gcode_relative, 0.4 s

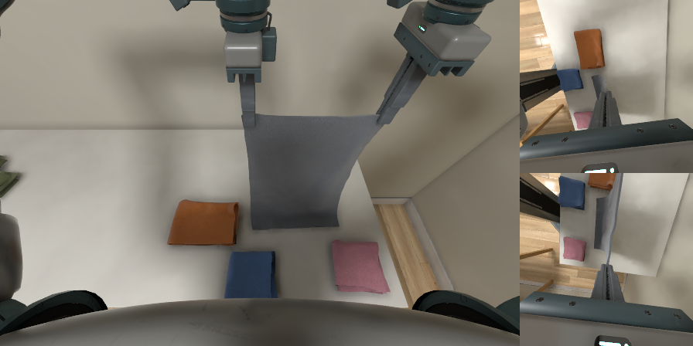R 456 -252 1218, -1 1 -100, 100 0 -1, 3. L 456 20 1210, 0 0 -100, 100 0 0, 3. Base. Head 0 55. Camera 128 -2 1489, 57 0 -82, 0 -100 0

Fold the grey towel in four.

T1 G91 G1 X40.6 Y-0.3 Z-33.3 A0.0 B0.0 C0.0 S0.0
T2 G91 G1 X40.7 Y0.2 Z-33.3 A0.0 B0.0 C0.0 S0.0
